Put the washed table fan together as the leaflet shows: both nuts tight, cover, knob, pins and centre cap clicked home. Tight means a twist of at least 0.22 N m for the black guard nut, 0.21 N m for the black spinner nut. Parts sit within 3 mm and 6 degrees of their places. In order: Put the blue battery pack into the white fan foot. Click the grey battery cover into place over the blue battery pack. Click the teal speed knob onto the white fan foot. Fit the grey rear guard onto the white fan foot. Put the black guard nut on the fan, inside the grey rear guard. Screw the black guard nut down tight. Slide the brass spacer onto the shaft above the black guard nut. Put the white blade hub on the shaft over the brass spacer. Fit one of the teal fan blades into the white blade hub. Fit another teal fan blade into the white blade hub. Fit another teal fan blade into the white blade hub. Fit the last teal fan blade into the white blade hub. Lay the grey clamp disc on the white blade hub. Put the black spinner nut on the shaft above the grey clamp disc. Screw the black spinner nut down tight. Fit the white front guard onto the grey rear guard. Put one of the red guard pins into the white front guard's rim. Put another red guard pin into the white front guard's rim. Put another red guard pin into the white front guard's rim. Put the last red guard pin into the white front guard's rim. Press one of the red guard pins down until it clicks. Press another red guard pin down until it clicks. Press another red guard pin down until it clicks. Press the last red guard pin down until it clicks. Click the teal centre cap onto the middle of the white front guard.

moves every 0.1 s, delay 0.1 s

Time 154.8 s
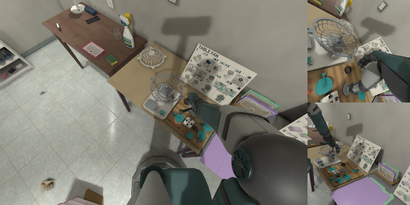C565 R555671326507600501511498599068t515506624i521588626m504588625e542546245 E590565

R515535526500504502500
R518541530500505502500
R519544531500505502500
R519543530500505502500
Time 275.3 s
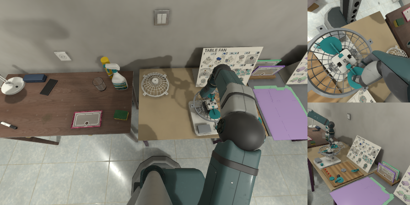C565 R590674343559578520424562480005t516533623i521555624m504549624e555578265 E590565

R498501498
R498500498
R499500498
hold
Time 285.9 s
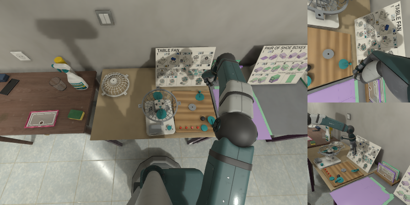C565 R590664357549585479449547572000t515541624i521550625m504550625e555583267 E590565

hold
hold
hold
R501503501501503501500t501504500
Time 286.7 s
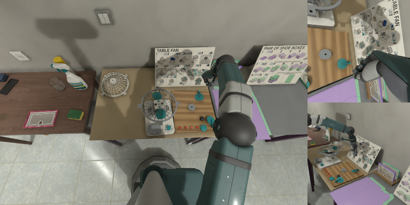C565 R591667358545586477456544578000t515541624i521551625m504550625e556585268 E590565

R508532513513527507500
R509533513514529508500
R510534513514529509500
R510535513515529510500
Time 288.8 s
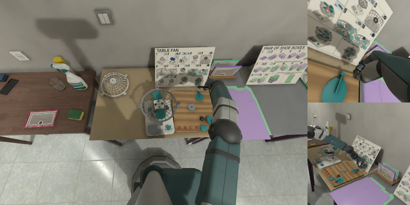C565 R598700371500600500536500593000t515541624i521551625m504550625e562607270 E590565

R500521499
R499525500
R497521502
R495513504
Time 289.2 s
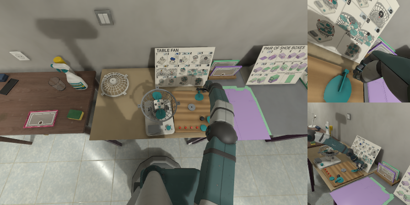C565 R597708371500600499536500593000t515541624i521551625m504550625e562615270 E590565

R491505507501499500500
R487502508500498500500
R484500507500497500500
R483500505500497500500
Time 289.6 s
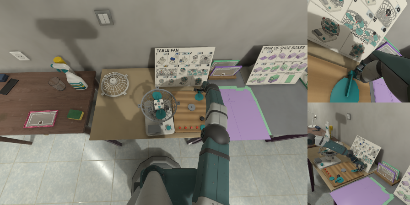C565 R594712374500600500535500594000t515541624i521551625m504550625e560623270 E590565

R483499503500497500500t501507497i500494498m500499499
R482500501t502519492i499487494m501495497
R482500498501498500500t504529486i497480490m501491495
R482499495500498500500
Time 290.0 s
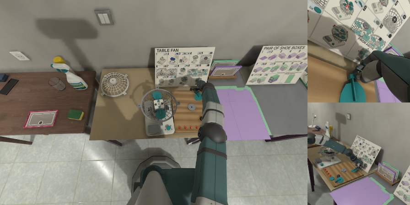C565 R587712375500600500531500595000t514543623i522550625m504549624e557621271 E590565

R484499493500498500500i496482491
R485499491500498500500
R488497491t505523487i497482491m500492496
R491492493500499500500t504516491i498486493m500495497
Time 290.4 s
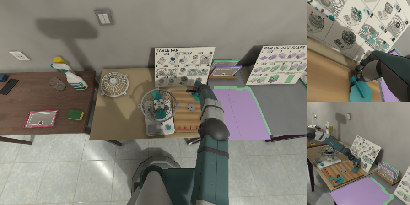C565 R580712372500600500528500596000t513547622i521549625m504549624e554611272 E590565

R496483496t503509495i500491496m500498499
R500475500t502500499i500497499m500501500
R501476501t500496500i500502501m500502501
R501482501m500502501
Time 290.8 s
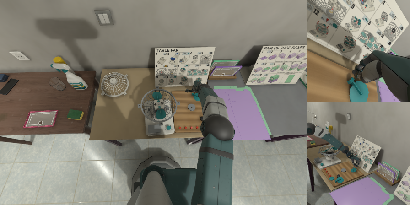C565 R578705371500600501527499596000t514545622i523549625m503550624e554602272 E590565

Rt500498500
R500497500
hold
Rt502510496i499492497m501496498
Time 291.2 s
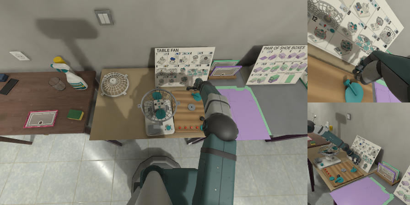C565 R578700371500600500527500596000t513542622i523551626m503552625e554598272 E590565

Rt503521491i497485493m501492496
Rt504523489i497484492m501491496
Rt503514494i499490495m500495497
Rt504505498i504496499m501497499
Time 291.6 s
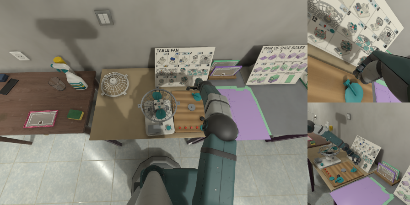C565 R578700371500600500527500596000t512546621i520548625m503551625e554598272 E590565

Rt503497501i503502501m501500500
R501500499t501495501i501504501m500501500
R504501497498502501500t500490502i500508502m499506501
R508502495495504503500t500481502i502517503m498517502
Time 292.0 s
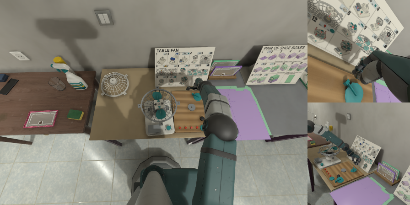C565 R578700371500600500527500596000t513544621i523549625m503552625e554598272 E590565

R515505491492507505500t500475502i500525502m500523501
R520507488490510507500t501480501i500520500m501517499
R518506489491509506500m502510499
R512504491493506505500t501496500i498505498
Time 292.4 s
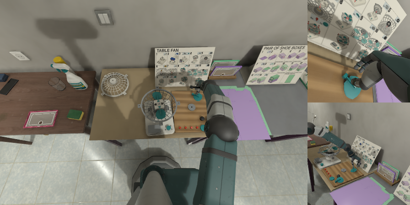C565 R583702367492599490536512592036t513521623i524572628m503572626e557603271 E590565

R506502495496503502500i498501499
hold
Ri499500500
Rt501501501
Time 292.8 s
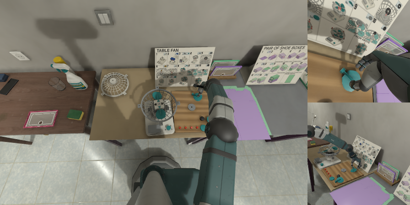C565 R586704365487598484541520589044t514517623i522576626m504576626e559607271 E590565

Ri499499499m500499499
hold
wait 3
R500506500
R500513500
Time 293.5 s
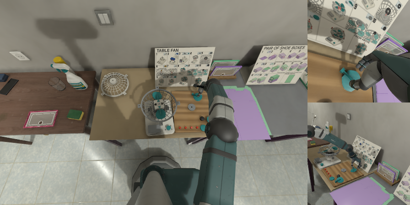C565 R586704365487598484541519589042t515518624i521575625m504575625e559607271 E590565

R500516500
R500514500
R500509500
hold
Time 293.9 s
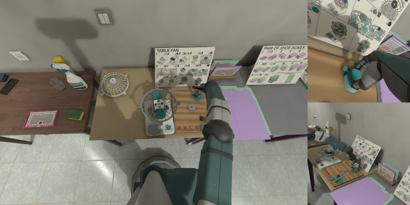C565 R586710365487598484541520589042t515518624i521575625m504575625e559613271 E590565

hold
hold
Rt500505500i500496500m500496500
hold
Ri500496500m500496500
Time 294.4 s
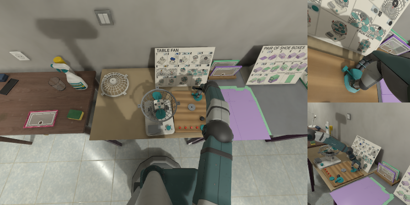C565 R586710365487598484541520589038t515520624i521573625m504573625e559614271 E590565

Rt500504500i500496500m500496500
Rt500504500i500496500m500496500
Rt500504500i500496500m500496500
Rt500505500i500496500m500496500
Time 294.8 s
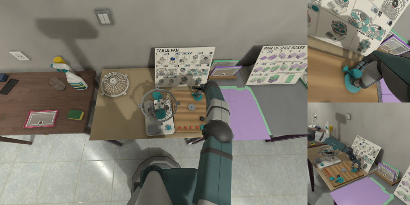C565 R586710365487598484541520589028t515525624i521568625m504568625e559614271 E590565

Rt500505500i500496500m500496500
Rt501500500i500499500m500496500
Rt500499500i500501500m500495500
Rm500495500
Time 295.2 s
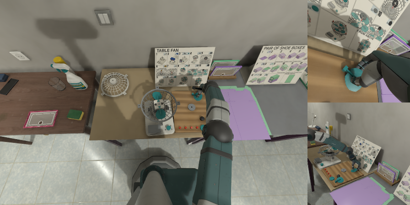C565 R586710365487598484541520589023t515527625i521566625m504564625e559614271 E590565

Rm500495500
Rm500495500
Rm500495500
Rm500495500
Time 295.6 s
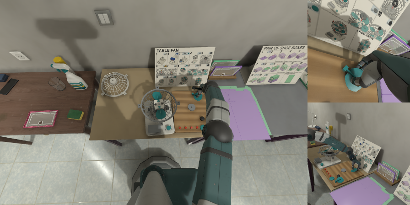C565 R586710365487598484541520589021t515526625i521567625m504558625e559614271 E590565

Rm500495500
Rt500503500m500499500
Rt501508498i500497499m500499499
Rt501513497i500494498m500498498
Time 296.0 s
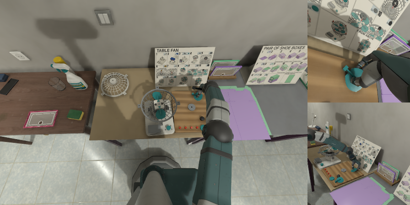C565 R586710365487598484541520589019t515527625i521567625m504554626e559614271 E590565

Rt501514496i500492498m501496497
Rt500509498
R500499500i500496499m501495498
R500498500
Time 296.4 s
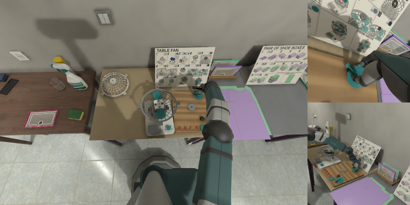C565 R586710365487598484541520589007t516535623i521561624m505553624e559614271 E590565

R500496499t500507498i499496499
R500493499m500495499
R500492500t500508498
R500489500i500497500m500495498
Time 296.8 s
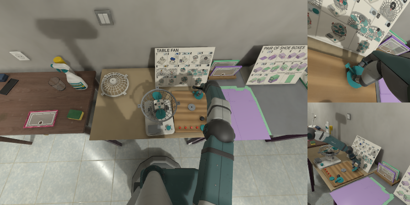C565 R586708365487598484541519589007t516534623i520560623m505552625e559611271 E590565

R500484500t500509498
R500483500
R500485500t499510497i500495499m500494498
R500491499
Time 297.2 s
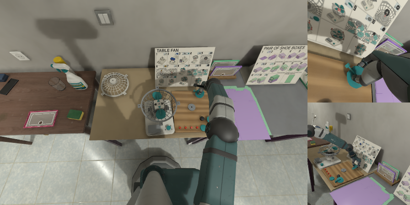C565 R586702365487598484541519589007t516534624i521560624m505552625e559606271 E590565

hold
hold
hold
R497497500499497499500
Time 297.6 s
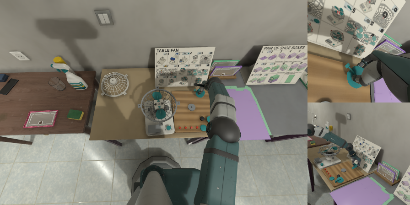C565 R586700365487598484541519589006t515534624i521559624m504551625e559604271 E590565

R494494500498493498500
R490488500495487496500
R486484499493481494500
R482480499493476493500
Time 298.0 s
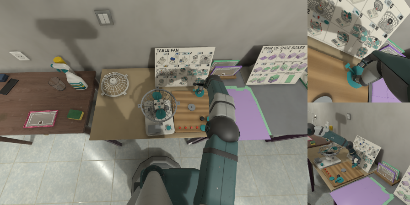C565 R584697364494597478529523593006t515534624i521559624m504551625e557603271 E590565

R479478498492473492500
R478477498491471493500
R478478498491471493500
R479478497492471493500
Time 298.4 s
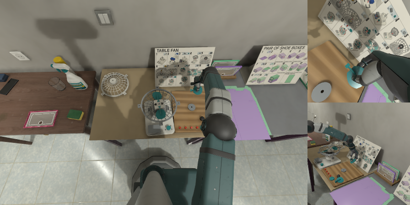C565 R576688363516594469493532594006t515534624i521559624m504551625e553599272 E590565

R479477496492471494500
R480477495492471494500
R480478495492471495500
R480478494493471495500
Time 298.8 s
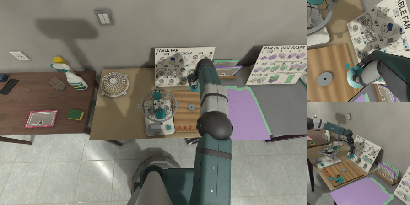C565 R568678362538588471458544579006t515534624i521559624m504551625e548595272 E590565

R480478494493471496500
R483479494493473496500
R485482495494476497500
R489488496496483498500
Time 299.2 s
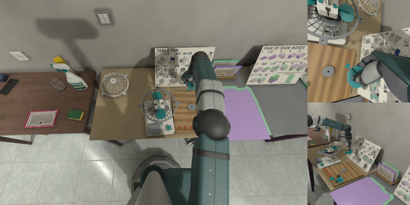C565 R561669360553583482433554551006t515534624i521559624m504551625e543589272 E590565

R493492497497490499500
hold
R499499499499499500500
R500500499500500500500
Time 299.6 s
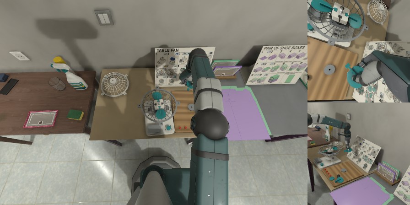C565 R559666359556581486428557540006t515534624i521559624m504551625e541587272 E590565

hold
hold
B500500501
B500500509
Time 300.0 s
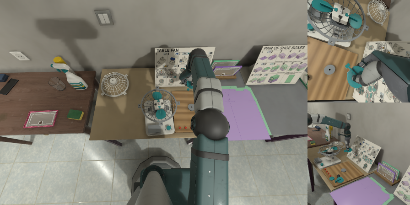C565 R559666359556581487428557540006t515534624i521559624m504551625e541587272 E590565

B500500520
B500500525
R499500500 B500500518
R501500500 B504500506
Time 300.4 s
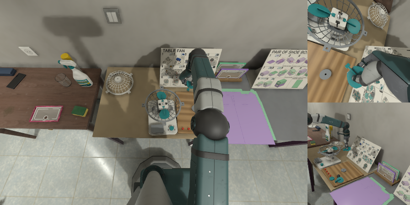C565 R559666359556581486428557540006t515534624i521559624m504551625e542587272 E590565

B514500500
B526500499
B537500500
B547500500
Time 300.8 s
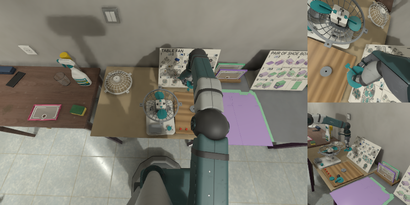C565 R559666359556581486428557540006t515534624i521559624m504551625e539587272 E590565

B556500500
B562500500
B565500500
B566500500
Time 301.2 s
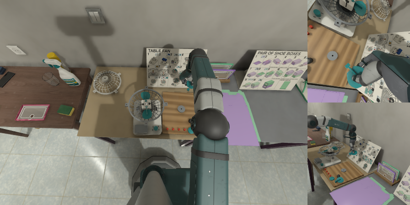C565 R559666359556582486428556540006t515534624i521559624m504551625e537587272 E590565

B564500500
B560500500
B553500500
B545500500
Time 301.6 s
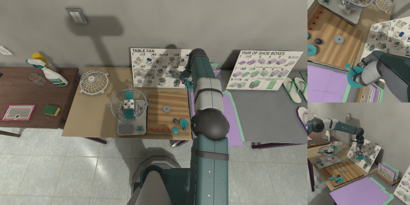C565 R559666359556582486428556540006t515534624i521559624m504551625e537587272 E590565

B534500500
B522500500
B510500500
B502500506
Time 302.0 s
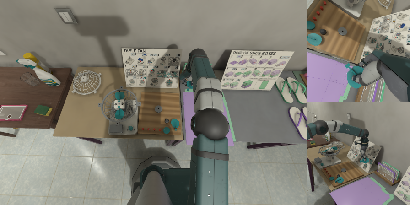C565 R558666359556582486428556540006t515534624i521559624m504551625e540587272 E590565

B499500516
B499500530
R499499500 B500500542
R498499500 B500500553
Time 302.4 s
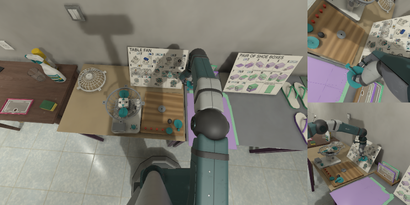C565 R559666359556582486428556540006t515534624i521559624m504551625e542587272 E590565

B500500562
R499500500 B500500569
R499500500500499500500 B500500575
Rt499509498 B500500578
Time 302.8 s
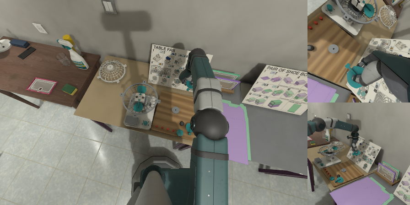C565 R558666359556581487428556540006t515534624i521559624m504551625e543587271 E590565

B500500579
B500500577
B500500573
B500500566
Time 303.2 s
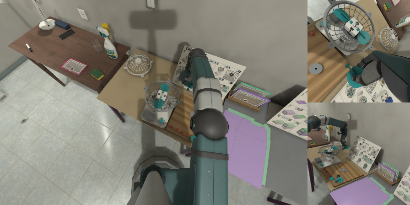C565 R558666359557581487428557540006t515534624i521558624m504551625e543587271 E590565

B500500559
B500500549
R501500499 B500500538
B500500525
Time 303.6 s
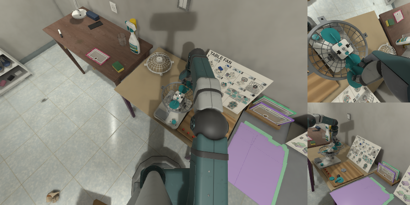C565 R558666359557581487428557540006t515534624i521558624m504551625e542587272 E590565

R502499500 B500500512
R502499500500501500500
hold
R500500499
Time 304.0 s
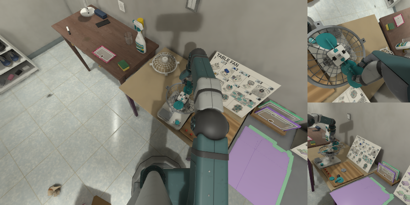C565 R559666359556581486428557540006t515534624i521558624m504551625e541588272 E590565

hold
hold
R498500499499497500500
R496500498498492499500
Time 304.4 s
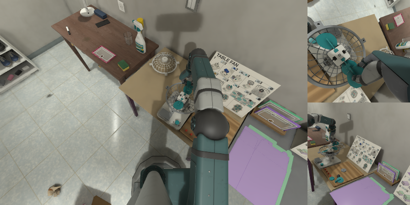C565 R559666359556581486428557540006t515534624i521558624m504551625e541587272 E590565

R492500496497485499500
R488499494496479498500
R485499493495474498500
R484500492494471499500
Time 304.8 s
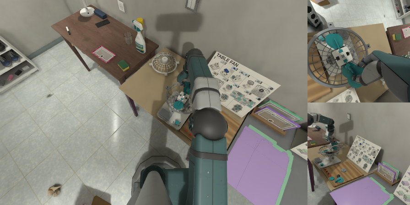C565 R555666358560580497422559518006t515534624i521558624m504551625e539586272 E590565

R484499491493470499500
R485499491493469500500
R484499491493469500500
R485499491494470501500
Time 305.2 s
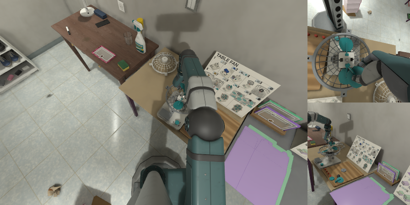C565 R548666355558580517424560476006t515534624i521558624m504551625e535583271 E590565

R486499491494470502500
R486499491493470502500
R486498492493470503500
R487499492494471503500
